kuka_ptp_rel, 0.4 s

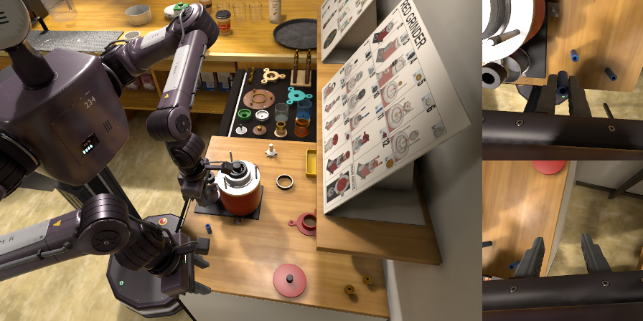R joints 116 50 -110 103 -66 8 -68, 563 -193 198, 32 20 -93, 53 -85 0, 47. L joints 117 13 -111 101 -71 22 12, 440 8 152, 0 0 -100, 26 -97 0, 14. Torso joints 774. Base. Camera 778 -349 856, -32 57 -76, 91 41 -7

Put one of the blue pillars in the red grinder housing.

R: PTP_REL {A1 -0.08, A2 -0.03, A3 -0.04, A4 -0.05, A5 0.08, A6 -0.05, A7 -0.03}
L: PTP_REL {A1 12.30, A2 3.00, A3 -6.11, A4 -3.32, A5 0.44, A6 12.16, A7 -8.31}
L: GRIP(0.0)
